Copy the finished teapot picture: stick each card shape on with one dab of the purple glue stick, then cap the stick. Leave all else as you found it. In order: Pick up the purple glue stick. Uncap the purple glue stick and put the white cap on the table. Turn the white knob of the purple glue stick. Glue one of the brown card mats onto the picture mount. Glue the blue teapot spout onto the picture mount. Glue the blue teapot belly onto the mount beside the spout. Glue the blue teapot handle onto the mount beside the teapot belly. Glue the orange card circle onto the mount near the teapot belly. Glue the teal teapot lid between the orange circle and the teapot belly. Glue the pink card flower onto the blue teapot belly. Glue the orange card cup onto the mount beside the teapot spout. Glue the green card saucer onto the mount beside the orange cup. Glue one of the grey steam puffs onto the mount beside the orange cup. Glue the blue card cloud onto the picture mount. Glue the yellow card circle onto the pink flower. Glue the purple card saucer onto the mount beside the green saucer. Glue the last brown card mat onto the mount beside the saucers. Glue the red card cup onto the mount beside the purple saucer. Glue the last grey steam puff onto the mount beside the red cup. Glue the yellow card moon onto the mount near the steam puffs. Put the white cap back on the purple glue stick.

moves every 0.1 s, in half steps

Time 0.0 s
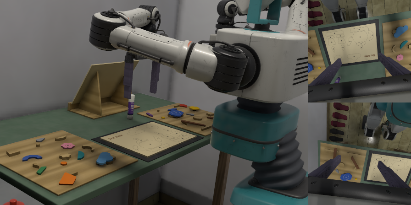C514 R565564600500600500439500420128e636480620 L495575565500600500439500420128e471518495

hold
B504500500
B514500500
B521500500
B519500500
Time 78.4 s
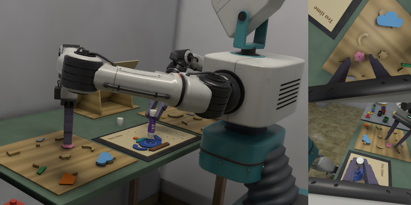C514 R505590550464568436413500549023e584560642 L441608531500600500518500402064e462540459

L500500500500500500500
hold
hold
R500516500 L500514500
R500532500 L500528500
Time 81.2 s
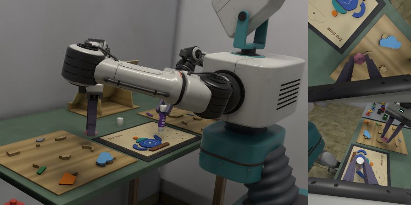C514 R515588564463568437413499550023e601560647 L461603538499600500524500403038e463536463

R527502533 L623500540501490497500e498484552
R512502515 L623502540501490497500e498484560
L621502541501492497500
L618508538499492498500
L608514535499490498500
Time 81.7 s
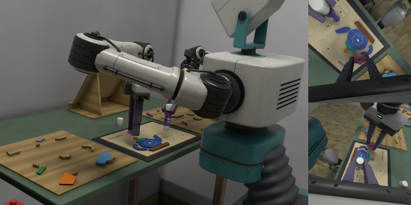C514 R519589568464569437413500549023e606560647 L491604547499600500532500405038e463531481

L577520525
R500500500 L543522514501496497500
L517516507
hold
hold
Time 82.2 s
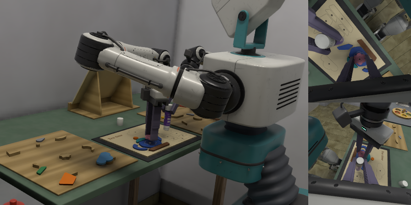C514 R519589568464569437413500549023e606560647 L506608552500600500536500407038e464532491

hold
L498512501501498502500
L497524499
L499524498500498500500
L500516500
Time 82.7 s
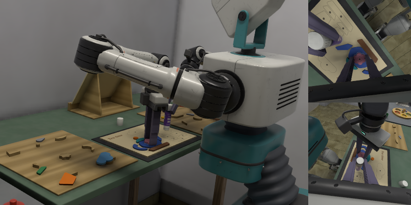C514 R519589568464569437413500549023e606560647 L506612552500600500538500407038e464534491

L500508500
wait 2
L500502500500500500510
R503500501 L500500500500500500507
R515504501
R529506502 L500498500e502492499
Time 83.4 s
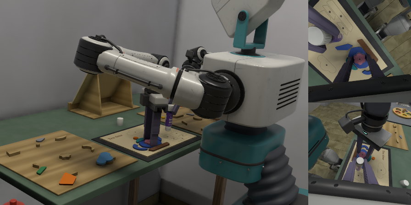C514 R521589568464569437413500549023e608560647 L506613552500600500538500407046e464534491

R533508503 L500496500
R529508502 L500492500
R518504502 L500482500
L496470495500498500500
L480460467504486501500
